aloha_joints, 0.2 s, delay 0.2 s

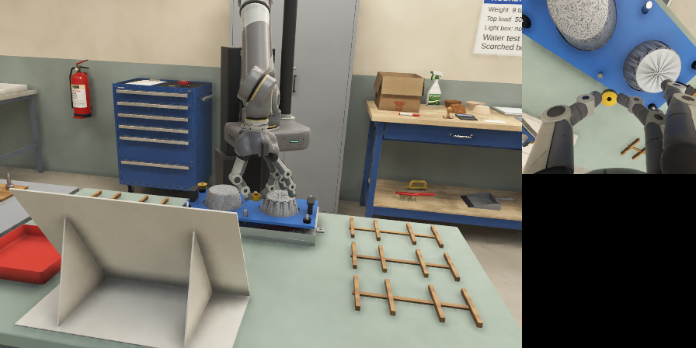R joints 35 24 13 109 -20 56 -125, 520 -200 138, 0 3 -100, 0 100 3, 24, tips 0 -24 176, 30 96 176, 0 23 178, -30 94 176. Torso joints 781. Base. Camera 1504 -611 549, -87 37 -32, 38 92 4
[0.612, 0.424, 0.225, 1.909, -0.348, 0.976, -2.174, 0.16, 0.000, -0.024, 0.176, 0.030, 0.096, 0.176, 0.000, 0.023, 0.178, -0.030, 0.094, 0.176, 0.781, 0.000, 0.000, 0.000]

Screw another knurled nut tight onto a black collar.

[0.479, 0.484, 0.300, 1.840, -0.408, 1.005, -2.190, 0.06, 0.000, -0.018, 0.173, 0.030, 0.096, 0.176, 0.000, 0.013, 0.174, -0.030, 0.094, 0.176, 0.781, 0.000, 0.000, 0.000]
